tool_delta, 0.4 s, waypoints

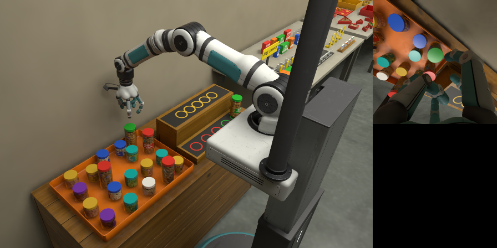R -249 898 1271, 0 100 0, 86 0 51, 63, tips 0 28 100, 43 -14 147, 27 36 146, -27 37 147, -43 -14 147. Base. Camera 1141, 2 61 79, 100 -4 0

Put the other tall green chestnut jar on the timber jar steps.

R500500575500500500501t500500501i500500500m500500499r500501499l500500500 B500500500
